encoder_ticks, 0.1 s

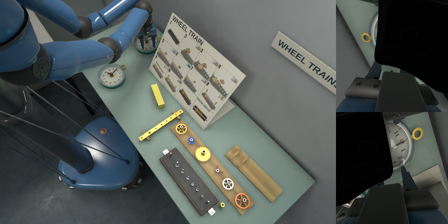R joints -40 43 45 0 -88 -34, 533 164 65, 0 0 -100, 96 -28 0, 50. L joints 7 22 81 0 -103 -114, 564 279 65, 1 0 -100, -96 28 -1, 50. Torso joints 758. Base. Camera 209 -672 955, 22 42 -88, 88 -48 -1
1594,2540,2561,2048,1046,1663,50,2133,2299,2974,2048,877,756,50,758,0,0,2048

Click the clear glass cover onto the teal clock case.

1595,2559,2497,2049,1084,1661,50,2134,2302,2945,2049,899,755,50,757,0,0,2048
